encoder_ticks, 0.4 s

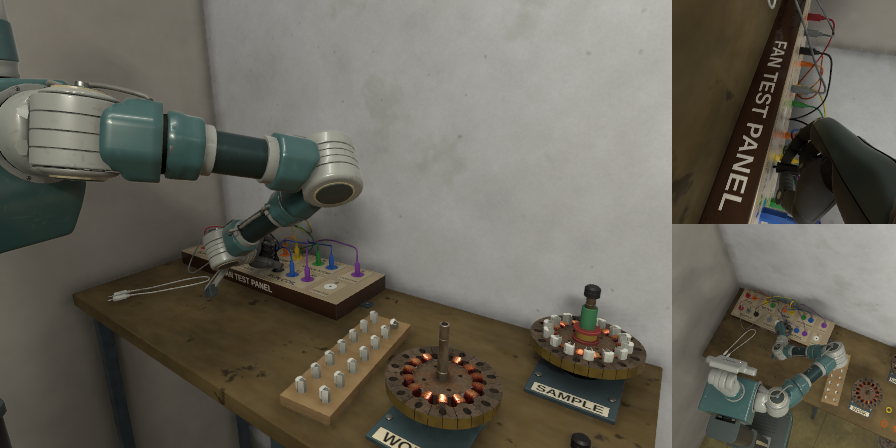R joints 77 37 -125 114 -17 -72 53, 546 -85 52, 73 -44 -53, 56 82 9, 0, tips 13 36 106, 19 56 109, 7 45 63, -10 43 56, -22 42 51. Torso joints 760. Base. Camera -244 -690 439, 84 47 -28, 48 -88 -3
2927,2467,631,3350,1859,1234,2649,0,13,36,106,19,56,109,7,45,63,-10,43,56,-22,42,51,760,0,0,2048

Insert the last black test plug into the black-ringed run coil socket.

2908,2470,633,3339,1849,1242,2649,0,21,60,89,24,32,90,7,45,63,-11,43,56,-22,42,51,759,0,0,2048
